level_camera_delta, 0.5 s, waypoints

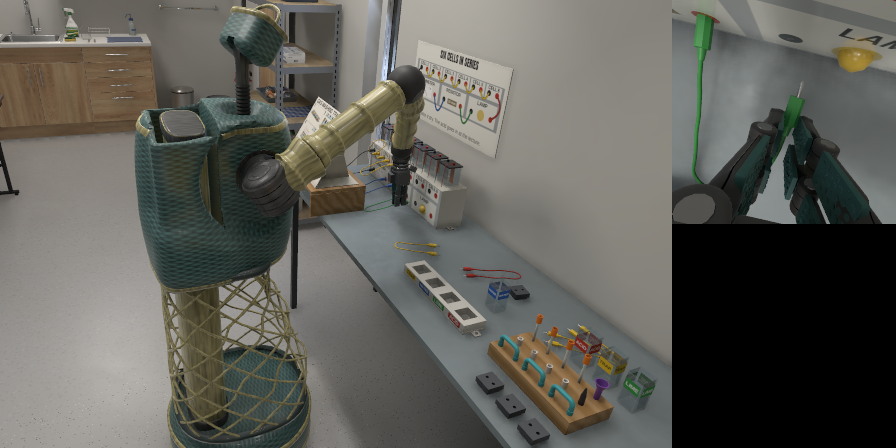R 308 887 1925, 7 100 3, 31 0 -95, 12. Base. Camera 957, 2 46 89, 100 -5 0

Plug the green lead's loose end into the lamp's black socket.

R506516509500493500488
